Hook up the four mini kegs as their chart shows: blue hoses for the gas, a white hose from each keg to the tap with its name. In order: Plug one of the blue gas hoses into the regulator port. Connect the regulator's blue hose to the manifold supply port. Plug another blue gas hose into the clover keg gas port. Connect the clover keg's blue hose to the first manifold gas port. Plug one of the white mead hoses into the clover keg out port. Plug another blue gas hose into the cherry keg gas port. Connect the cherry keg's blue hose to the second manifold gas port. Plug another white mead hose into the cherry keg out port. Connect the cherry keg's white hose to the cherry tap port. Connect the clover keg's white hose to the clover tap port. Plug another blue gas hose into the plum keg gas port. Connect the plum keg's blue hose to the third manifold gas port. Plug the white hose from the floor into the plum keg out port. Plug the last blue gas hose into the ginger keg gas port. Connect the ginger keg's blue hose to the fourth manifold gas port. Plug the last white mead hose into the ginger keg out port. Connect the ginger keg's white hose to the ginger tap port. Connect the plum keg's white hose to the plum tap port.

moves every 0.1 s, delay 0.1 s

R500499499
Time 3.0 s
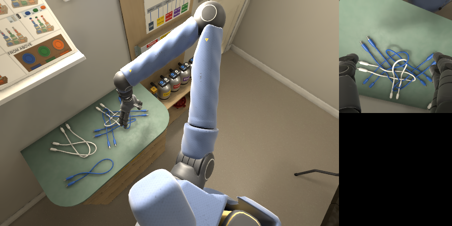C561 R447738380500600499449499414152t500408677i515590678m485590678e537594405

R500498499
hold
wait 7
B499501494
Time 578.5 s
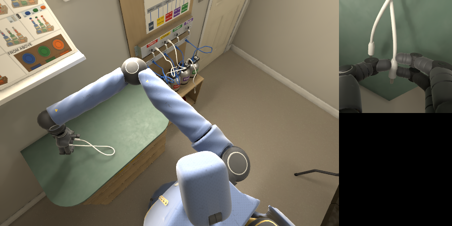C561 R358753331480597488500487401006t500481659i515509660m485511660e474640391

R523450487483514515500e561512550
R523445487483514513500e560513544
R522441486482514512500e557512537
R521438487482514509500e550508529
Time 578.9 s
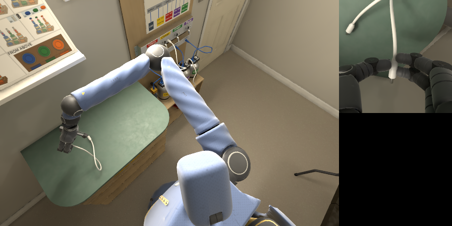C561 R366734326460588475487467406006t500481659i515509660m485511661e492642405

R520437488483513507500e545503523
R517437490484512506500
R516436491484511505500
R515436492484511504500e534500513
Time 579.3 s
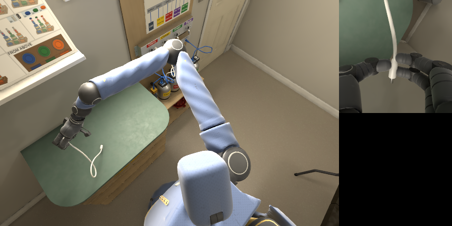C561 R375704322443574464474443423006t500481659i515509660m485511661e514642417

R516436492484511504500e532499511
R516436491483510504500e531500510
R516436491483509504500e529501509
R515436491482508504500e527502508
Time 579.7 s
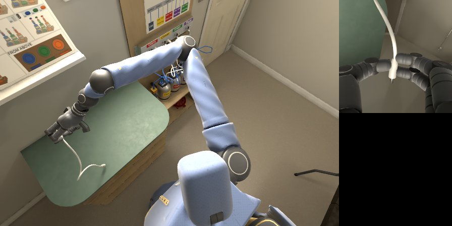C561 R381681319435564459467427440006t500481659i515509660m485511661e523640420

R514437492482508503500e524503507
R513440493483508503500e522502506
R511446493485507503500e518501504
R509457493489505503500
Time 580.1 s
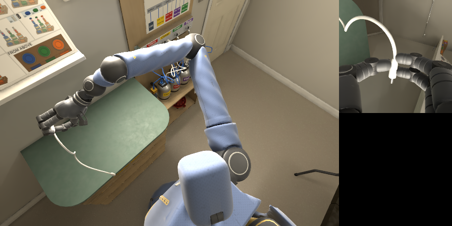C561 R388652317426549453464413467006t500481659i515509660m485511661e534638422

R507471494492503502500t500517490i500487492m500484492
R504485496t500515491i500488493m500486492
R502495497498501501500t500514492i500489494m500487493
hold
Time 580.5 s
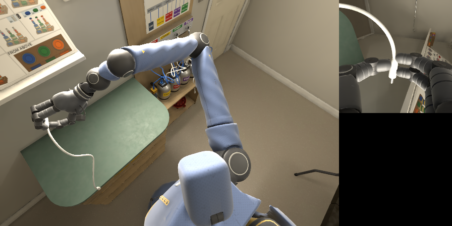C561 R391642315424543452464410476007t500481659i515509660m485511661e536638423

R501499498
hold
hold
hold
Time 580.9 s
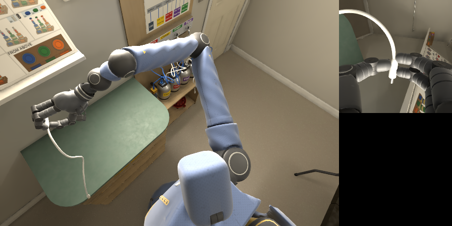C561 R391642315423542452464409477007t500481659i515509661m485511661e536638423

Rt500516492i500488493m500486493
R499500497t500517490i500486492m500484492
Rt500519489i500485491m500483491
Rt500519488m500483490
